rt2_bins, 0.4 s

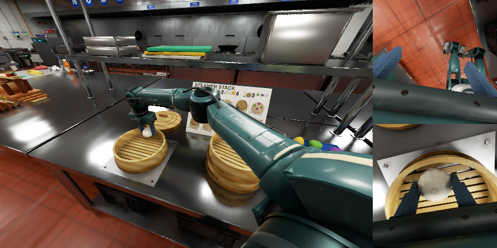R 645 -155 888, 9 -10 -99, -76 -65 -1, 54. L 372 403 1208, 0 0 -100, 0 -100 0, 110. Base. Head -32 34. Camera 104 -47 1283, 70 -44 -56, -53 -85 0

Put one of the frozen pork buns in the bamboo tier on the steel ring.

0 128 128 106 128 128 128 154 128 128 128 128 128 128 0 128 128 128 128 128
